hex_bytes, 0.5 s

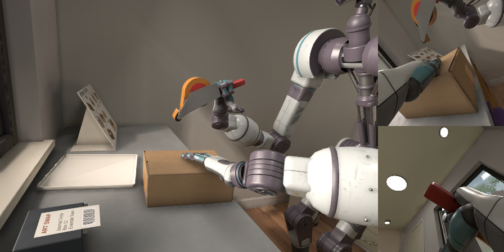R 161 65 819, 16 -16 -97, -45 -89 8, 30, tips 3 -3 151, 30 46 83, 8 48 79. L 82 361 634, -27 90 34, 54 44 -72, 34, tips 66 -130 92, 37 -178 119, 6 -190 125. Base. Camera 1177, 2 25 97, 100 -7 0

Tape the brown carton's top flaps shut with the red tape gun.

6448EFD7E7F578CAA2BBE800800800800800800800800800800800800800800800D7F8008008007FA80D808800800800800800800
